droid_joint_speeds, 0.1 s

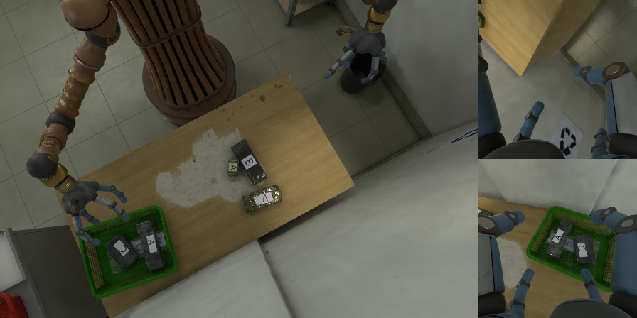R joints 72 57 -42 113 65 -90 136, 714 -528 992, 77 17 -61, -27 -79 -56, 157, tips 0 -88 179, 89 0 179, 0 89 179, -88 0 179. L joints 82 69 -55 103 86 -99 10, 635 568 928, 42 -28 -86, -90 0 -44, 87, tips 0 54 179, 146 0 157, 0 -53 179, -144 0 160. Torso joints 91. Camera 895 -89 2082, -14 6 -99, 47 88 -1

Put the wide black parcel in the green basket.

done
